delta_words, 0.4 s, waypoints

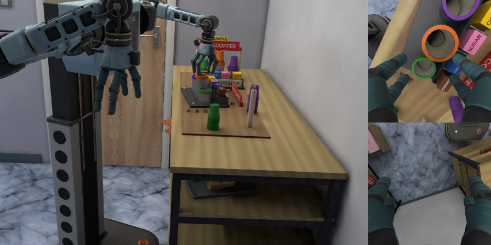R -141 310 868, 0 100 0, 35 0 94, 112, tips 19 -66 131, 19 66 131, -19 66 131, -19 -66 131. L 119 457 1747, -4 100 7, 81 0 58, 66, tips 19 41 131, 19 -41 131, -19 -41 131, -19 41 131. Base. Camera 619, 2 39 92, 100 -6 0

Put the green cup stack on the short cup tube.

R right 1 near 1 tipaway 0t500500500i500500500m500500500r500500500 L right 16 up 1 near 165 tipnear 2 tipright 1 close 1t500500500i500500500m500500500r500501500 B500500500
